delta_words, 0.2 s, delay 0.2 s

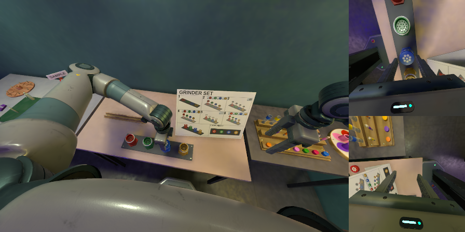R 402 466 190, 0 100 0, -38 0 -93, 74. L -53 622 253, 0 100 0, 18 0 98, 64. Base. Head 10 55. Camera 1518, 0 82 57, 100 0 0

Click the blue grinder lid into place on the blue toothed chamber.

R right 0 tipaway 0 L down 18 B500500500
